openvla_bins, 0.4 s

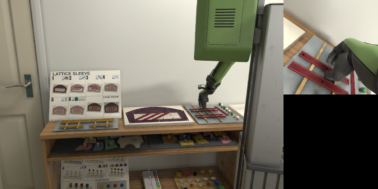R 391 76 1616, 0 96 30, -11 -29 95, 24, tips 15 27 124, 24 66 125, 7 67 125, -10 40 66. Base. Camera 548, 0 -96 -27

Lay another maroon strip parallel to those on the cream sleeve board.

128 136 130 128 128 128 65 128 128 128 128 128 128 128 128 128 128 128 128 128 128 128
